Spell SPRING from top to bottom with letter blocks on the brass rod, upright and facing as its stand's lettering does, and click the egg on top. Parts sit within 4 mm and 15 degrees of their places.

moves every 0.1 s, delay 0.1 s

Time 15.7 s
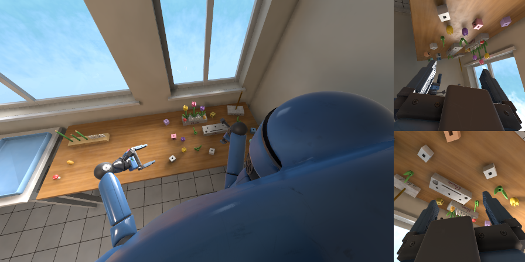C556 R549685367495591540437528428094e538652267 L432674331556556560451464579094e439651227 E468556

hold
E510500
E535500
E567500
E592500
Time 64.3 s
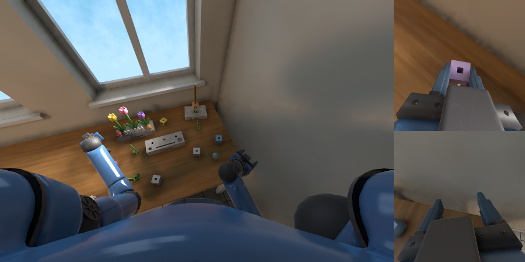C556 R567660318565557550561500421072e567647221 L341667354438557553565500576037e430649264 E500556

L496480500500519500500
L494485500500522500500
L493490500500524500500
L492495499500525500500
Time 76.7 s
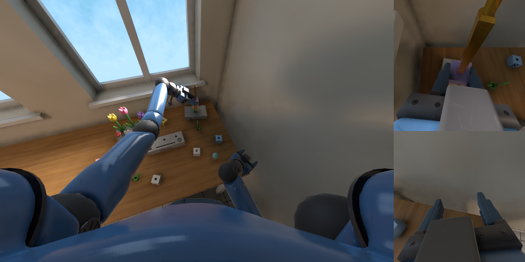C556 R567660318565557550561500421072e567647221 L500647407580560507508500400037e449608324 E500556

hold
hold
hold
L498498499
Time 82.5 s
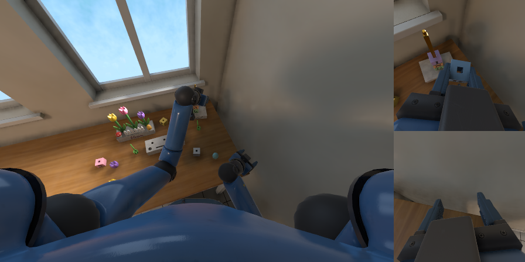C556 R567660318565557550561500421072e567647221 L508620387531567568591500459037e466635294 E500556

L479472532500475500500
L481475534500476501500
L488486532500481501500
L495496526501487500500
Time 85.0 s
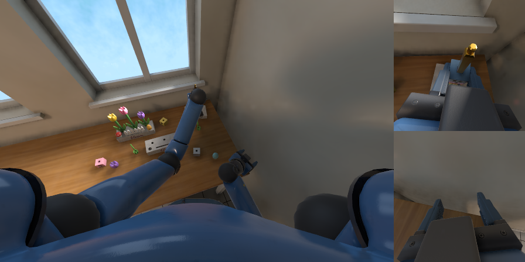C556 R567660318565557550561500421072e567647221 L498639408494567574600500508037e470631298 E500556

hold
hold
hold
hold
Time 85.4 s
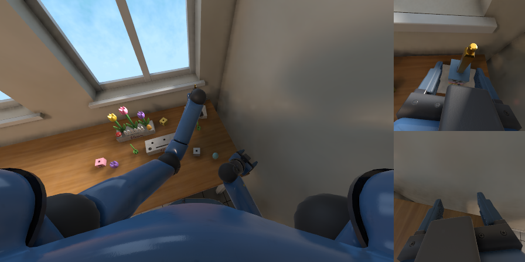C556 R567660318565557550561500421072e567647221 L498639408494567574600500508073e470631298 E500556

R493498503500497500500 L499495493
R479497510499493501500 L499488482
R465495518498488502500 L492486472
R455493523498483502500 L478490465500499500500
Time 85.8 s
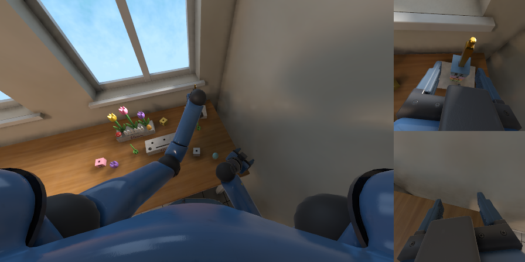C556 R561659321560558554567500426072e566648223 L497636403494567574600500508072e469633296 E500556

R448493526497479502500 L465496463
R443494529496476503500 L455502465500498500500
R443494530496475503500 L450507469
R445495529496474502500 L449509471499498500500
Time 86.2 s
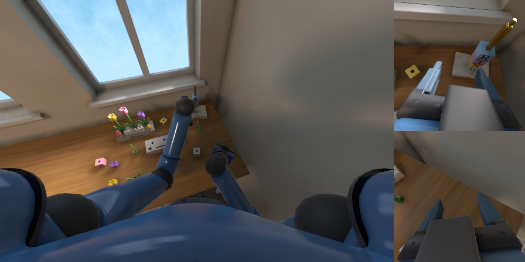C556 R537656333537563568588499452072e562651234 L481635387493566574600499510072e462641285 E500556

R447497528496474502500 L448510472499497500500
R448498527496474502500 L448510472500497501500
R449498527496474501500 L448509471500497501500
R450499526495473501500 L449509471500497500500
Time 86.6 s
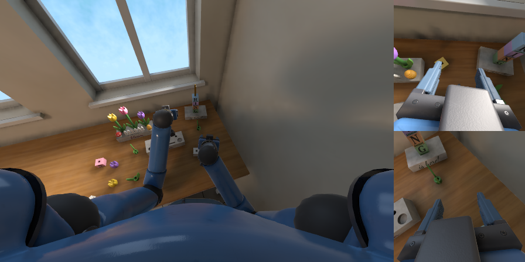C556 R517655344512568572599500485072e553652245 L461638376491567574599500513072e451648271 E500556

R450500527495473500500 L449510472500497500500
R451501527496474499500 L449509472
R451502528496474499500 L450509471500497500500
R451503529495474499500 L450508470
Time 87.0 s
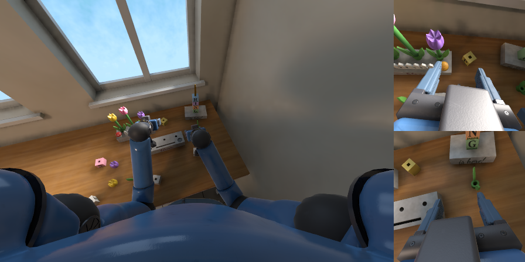C556 R491655358481573565595499530072e543650259 L435643362488567574599499517072e445651256 E500556

R450504530495474499500 L451508470499497501500
R449504530496474498500 L451508469499497501500
R451504530497476498500 L451508468500497500500
R454504529497479498500 L452507467500497500500
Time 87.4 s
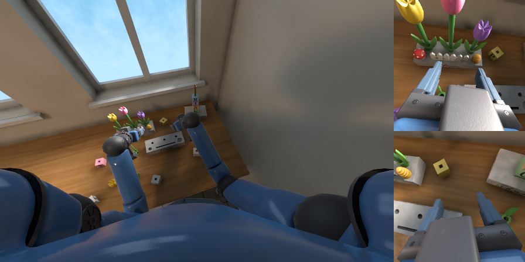C556 R469657371460578548577500564072e532643278 L413647348485567573598500520072e446652245 E500556

R460503525498482498500 L453506466500497500500
R469502519499487499500 L453505465
R481502512499492499500 L454505463499498501500
R493501506 L456504461499497501500
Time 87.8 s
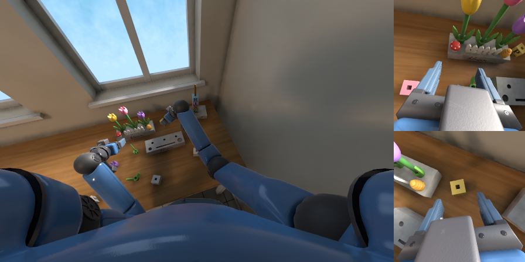C556 R454658380453580536560500580072e523631294 L394649335483567573597499523072e449652241 E500556

R499500501 L460502461500497500500
L463500462500498500500
R501500500 L469500466499498500500
L477500472
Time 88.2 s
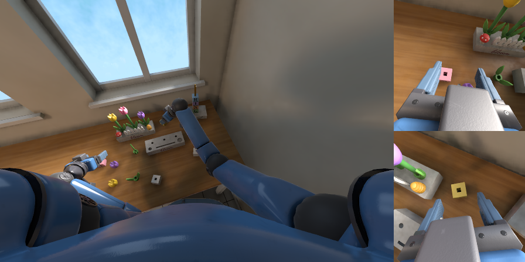C556 R451658382452581534558500582072e521629296 L374650316480567572596500527072e448652245 E500556

L485500481
hold
L499500499
hold
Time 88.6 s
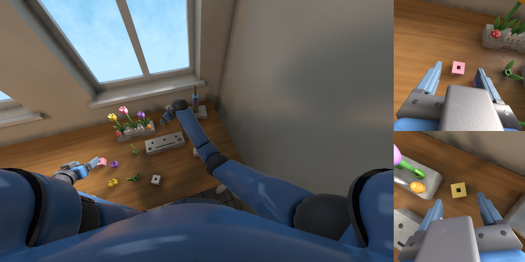C556 R452658382452581534558500582072e521629296 L369650309480567571596500527072e446652246 E500556

hold
R495509502
R491519505
R488524508
R488526508
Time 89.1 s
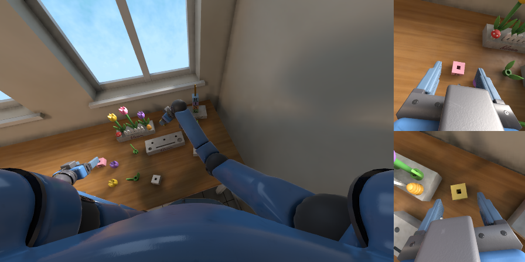C556 R450662383452581534558500582072e520628297 L369650309480567571596500528072e446652246 E500556

R490522507
R492517505
R496508503
R499502500
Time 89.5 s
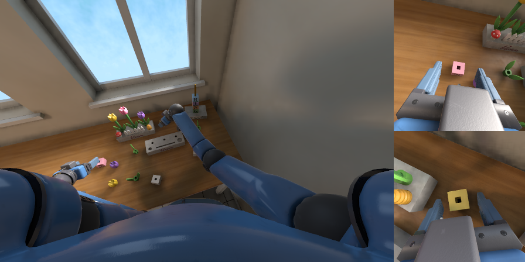C556 R445672386452581534558500582072e517625299 L369650309480567571596500528072e446652246 E500556

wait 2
R500500500500500500460
R500500500500500500460
R500500500500500500460
hold
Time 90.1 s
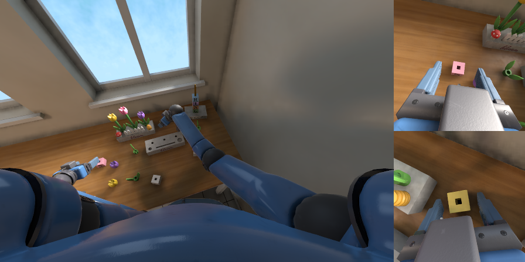C556 R445673386452581534558500581072e517624300 L369650309480567571596500528072e446652246 E500556

R500499500500500500467
hold
hold
hold
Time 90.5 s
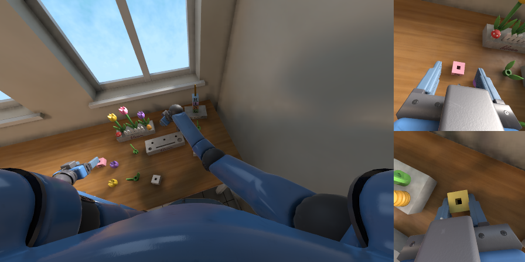C556 R445673386452581534558500581037e517624300 L369650309480567571596500528072e446652246 E500556

R501497500
R501485500
R503470502500499500500
R509458505500496500500
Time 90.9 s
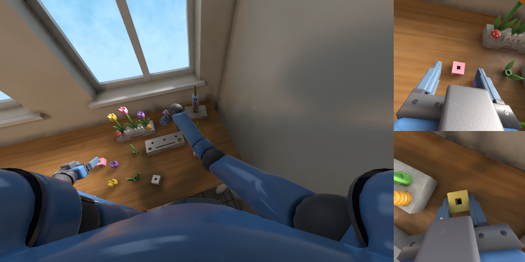C556 R445670386452581534558500581037e517624300 L369650309480567571596500528072e446652246 E500556

R516450509500492500500
R523447513500488500500
R527447515499485500500
R529448515499484500500
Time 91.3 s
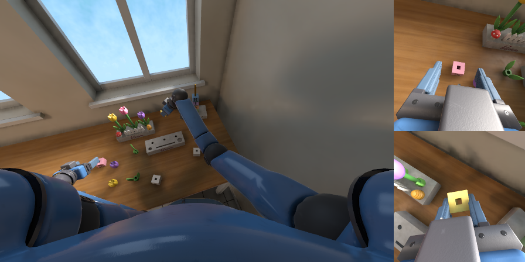C556 R452649390449581529548499588037e520621305 L369650309480567571596500528072e446652246 E500556

R531449516500484500500
R533451516500484500500
R535452516500483500500
R539455516500484500500
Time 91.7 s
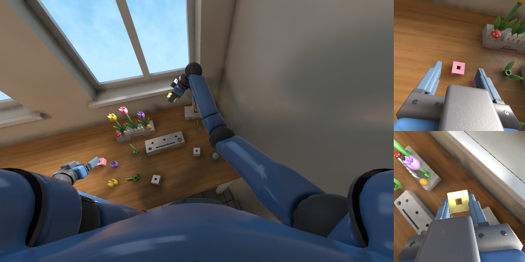C556 R465627397443581515525500597037e525608318 L369650309480567571596500528072e446652246 E500556

R542460516499485500500
R545470515500486500500
R546480513500488500500
R540491509500491500500
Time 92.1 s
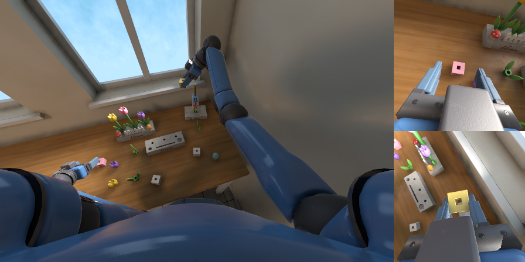C556 R484609404441581501502500600037e535589330 L369650309480567571596500528072e446652246 E500556

R531497506500494500500
R517500503
hold
hold
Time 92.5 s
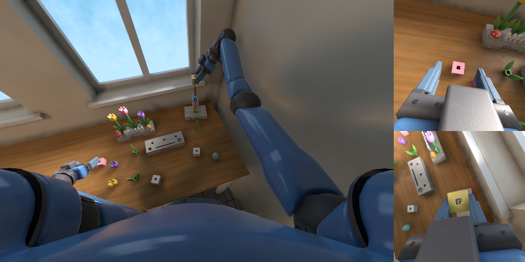C556 R498607407441581495492500600037e542581333 L369650309480567571596500528072e445652246 E500556

R499500500
R500501500
R500503500
R499506500
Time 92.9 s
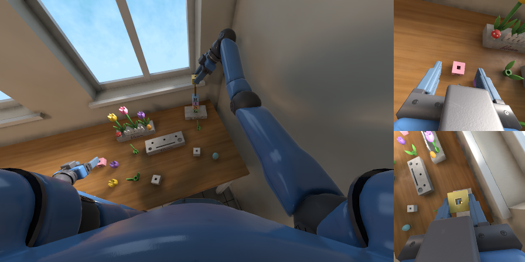C556 R498607407441581495492500600037e542581333 L369650309480567571596500528072e446652246 E500556

R499509499
R499512499
R500514500
R500516500
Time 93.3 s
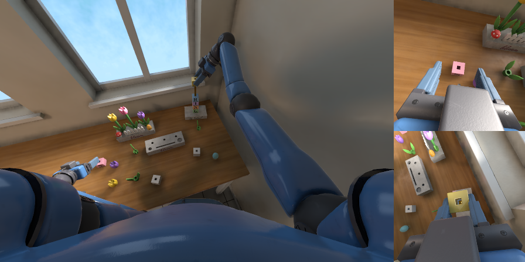C556 R497611407441581495492500600037e542583333 L369650309480567571596500528072e446652246 E500556

R501521500
R500525500
R500527500
R500526500
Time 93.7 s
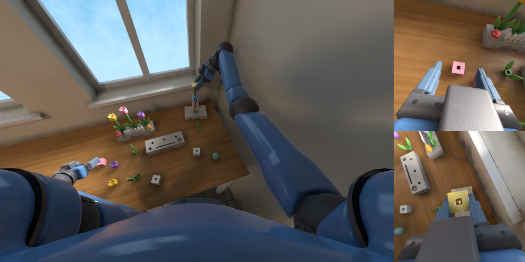C556 R497621407441581495492500600037e542587332 L369650309480567571596500528072e446652246 E500556

R500522500
R500515500
R500507500
hold
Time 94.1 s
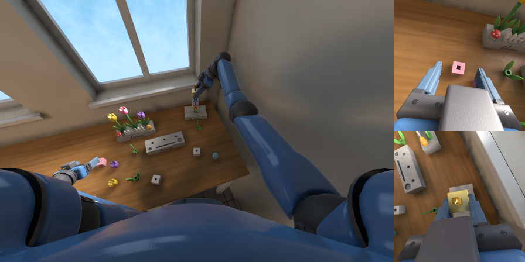C556 R497630407441581495492500600037e542590331 L369650309480567571596500528072e446652246 E500556

hold
R500500500500500500535 L500499500500500500482
hold
L500500500
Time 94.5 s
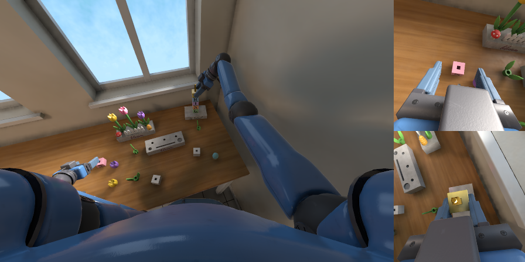C556 R497631407441581495492500600038e542590331 L369650309480567571596500528072e446652246 E500556

hold
hold
hold
R506495500 L501504498
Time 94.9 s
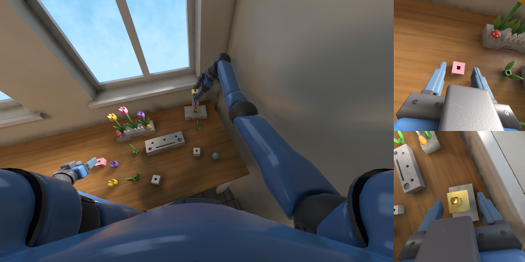C556 R497631407441581495492500600072e542590331 L369650309480567571596500528054e446652246 E500556

R517488500 L503511497
R523484498500503502500 L504515496
R521483494500509504500 L504514496
R517487488500513506500 L503511496
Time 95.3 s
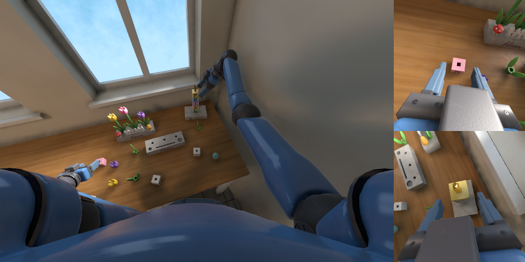C556 R504626407440580498496500600072e545592330 L370655308480567571596500527054e449652245 E500556

R509494479500514506500 L501506497
R504501472500514506500
R504510465501514507500
R507517460501516508500 L500500500
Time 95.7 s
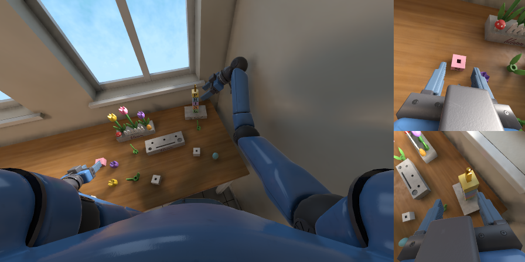C556 R509624397434574512518499598072e550613320 L370657307480567571596500528054e452652244 E500556

R509522456501517508500
R511525454502517507500
R512527453503516507500
R513528453503515507500
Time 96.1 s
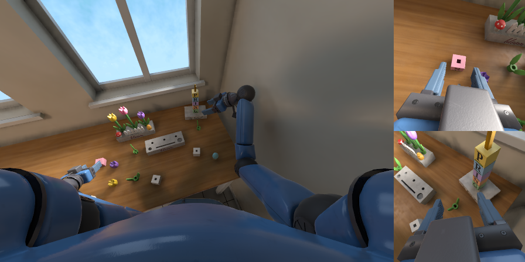C556 R513634377432566533543499590072e553637295 L370657307480567571596500528054e451652244 E500556

R512527455502513505500
R511525459502510504500
R510521466502508503500
R508517473501505502500
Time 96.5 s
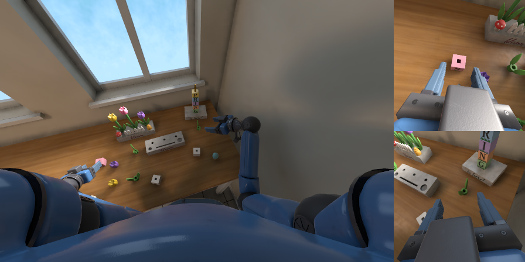C556 R518646358435559548559500581072e554650264 L370657307480567571596500528054e452652244 E500556

R504511483501503501500
R501505493
R500501499
hold
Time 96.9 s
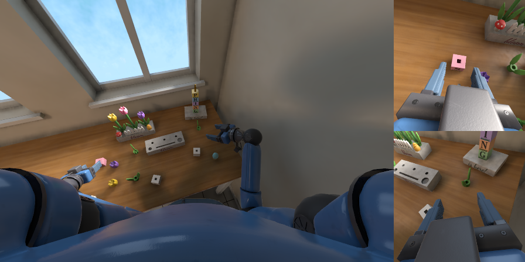C556 R520650352436557551562500578072e553652250 L370657307480567571596500528054e452652244 E500556

hold
hold
L498509506
L496519512
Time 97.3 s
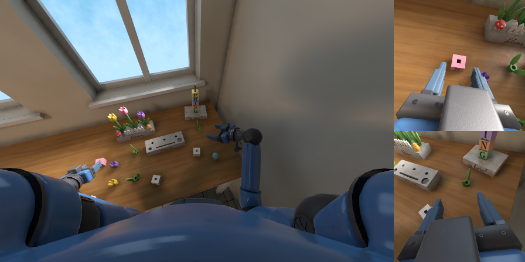C556 R520649352436557551562500578072e553652250 L370657307480567571596500528054e452652244 E500556

L495525516
L495526517
L496523515500499501500
L497517511
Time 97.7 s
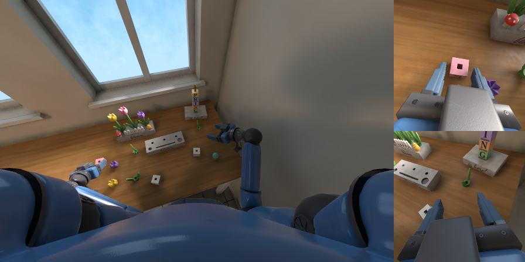C556 R520649352436557551562500578072e553652250 L369668314480567571596500528054e451652244 E500556

L498509505
hold
hold
hold
L500500500500500500470
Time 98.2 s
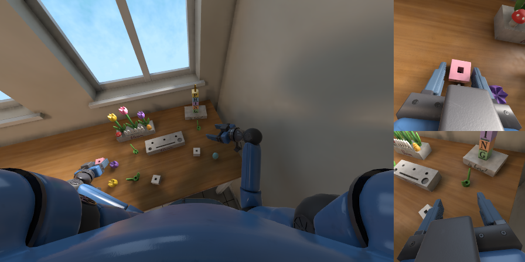C556 R520649352436557551562500578072e553652251 L368672317479567571596500528054e451652244 E500556

hold
hold
hold
hold
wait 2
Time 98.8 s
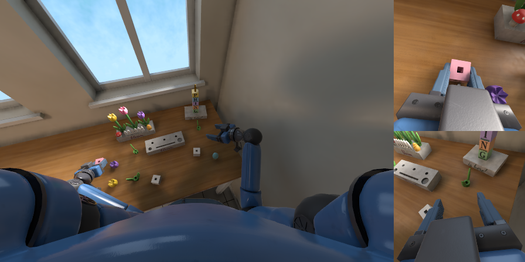C556 R520649352436557551562500578072e553652251 L368672317479567571596500528038e451652244 E500556

hold
L501491501
L504477503
L512468510
L524466521500501500500
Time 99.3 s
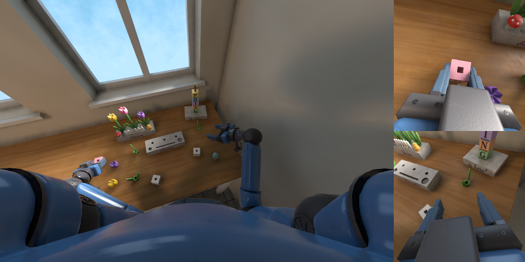C556 R520649352436557551562500578072e553652251 L368668317479567571596501528037e450652244 E500556

L535470530500502500500
L542476536
L544480538501502500500
L545479537501503500500
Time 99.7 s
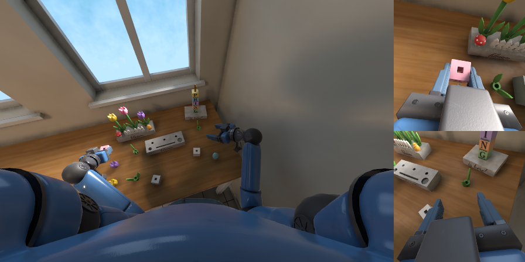C556 R520649352436557551562500578072e553652251 L383655330479567571596501527037e449652243 E500556

L545476536501503499500
L545474535500503499500
L545472533500503500500
L544470532500503500500
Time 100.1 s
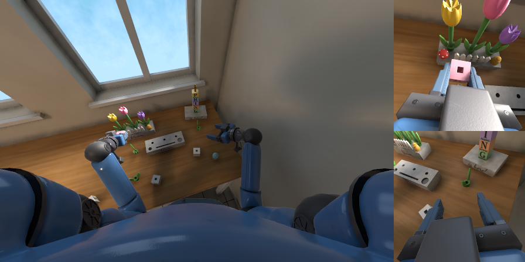C556 R520649352436557551562500578072e553652251 L403644346482567572597500524037e445652247 E500556

L544468531500503500500
L544467530501503499500
L544466529501503499500
L544467529500503500500
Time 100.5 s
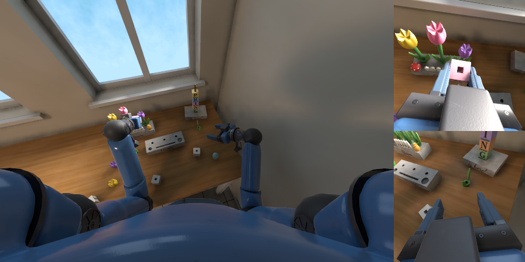C556 R520649352436557551562500578072e553652250 L423630359485567573598500520037e442650264 E500556

L545469529
L546471530500502500500
L547474531500503500500
L548477531500503500500
